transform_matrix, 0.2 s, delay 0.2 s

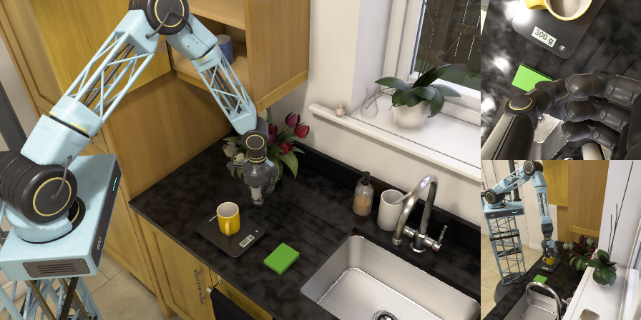R 565 350 200, 1 1 -100, 31 95 1, 0, tips 0 0 176, 30 14 132, 0 15 133, -30 14 132. Camera 546 -774 1314, -2 77 -64, 100 -3 -8
matrix: -0.952 0.305 0.008 0.565 0.305 0.952 0.006 0.350 -0.006 0.008 -1.000 0.200; gripper: 0.000; thumb: 0.000 0.000 0.176; index: 0.030 0.014 0.132; middle: 0.000 0.015 0.133; ring: -0.030 0.014 0.132

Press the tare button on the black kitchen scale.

matrix: -0.953 0.304 0.004 0.565 0.304 0.953 0.001 0.351 -0.003 0.002 -1.000 0.203; thumb: 0.000 -0.001 0.176; index: 0.030 0.015 0.132
